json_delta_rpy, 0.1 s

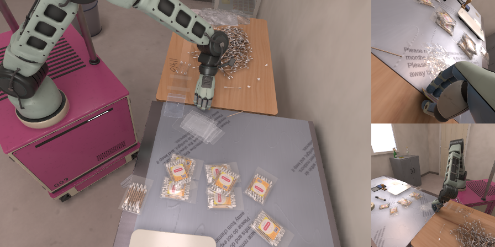R 692 414 13, -7 8 -99, 70 -71 -11, 14, tips 13 29 102, 18 55 105, 3 58 105, -10 55 102, -23 57 92. Camera 1089 -40 703, -43 39 -81, 61 79 5

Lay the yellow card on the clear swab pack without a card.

{"arm": {"position": {"x": 1.6, "y": -1.2, "z": 0.2}, "rotation": {"roll": -0.3, "pitch": -0.4, "yaw": 0.0}, "grip": 0.10, "thumb": {"thumb_x": 0.0, "thumb_y": 2.1, "thumb_z": -0.5}, "index": {"index_x": 0.0, "index_y": -1.5, "index_z": -0.4}, "ring": {"ring_x": 0.0, "ring_y": -1.2, "ring_z": 0.0}}}
